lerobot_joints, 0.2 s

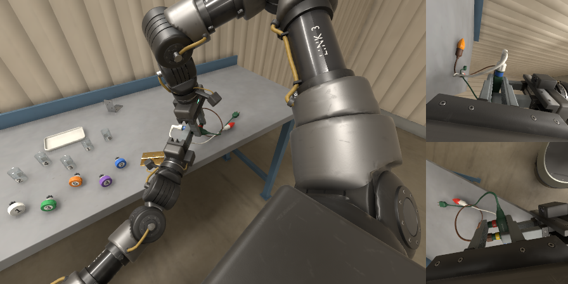R joints -43 146 41 116 -74 21 130, 467 -383 119, -2 -27 -96, -44 87 -23, 39. L joints 47 -17 -82 75 21 -10 -51, 487 -358 107, 44 -87 22, -10 20 97, 18. Torso joints 633. Camera 108 -61 486, 51 -54 -67, -73 -69 0
{"right_j1.pos": -43.5, "right_j2.pos": 145.6, "right_j3.pos": 40.9, "right_j4.pos": 115.8, "right_j5.pos": -73.7, "right_j6.pos": 20.9, "right_j7.pos": 129.9, "right_grip.pos": 36, "left_j1.pos": 47.0, "left_j2.pos": -16.7, "left_j3.pos": -82.2, "left_j4.pos": 74.6, "left_j5.pos": 21.0, "left_j6.pos": -10.0, "left_j7.pos": -51.1, "left_grip.pos": 16, "t1.pos": 632.8}

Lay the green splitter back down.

{"right_j1.pos": -43.4, "right_j2.pos": 145.6, "right_j3.pos": 41.0, "right_j4.pos": 116.0, "right_j5.pos": -73.7, "right_j6.pos": 21.0, "right_j7.pos": 130.1, "right_grip.pos": 0, "left_j1.pos": 46.9, "left_j2.pos": -16.6, "left_j3.pos": -82.2, "left_j4.pos": 74.8, "left_j5.pos": 21.1, "left_j6.pos": -10.1, "left_j7.pos": -51.2, "left_grip.pos": 41, "t1.pos": 632.8}
